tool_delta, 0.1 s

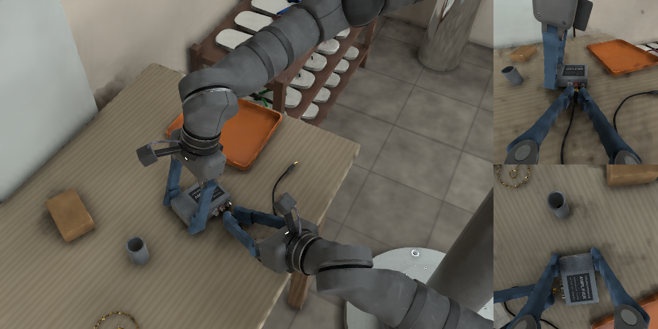R -117 742 479, -23 95 -20, -65 1 76, 64. L -23 743 463, -66 42 63, 74 21 64, 9. Camera 764, 0 78 62, 100 0 0

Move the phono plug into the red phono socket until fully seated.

R500500500500500500490 L501500501500500500491
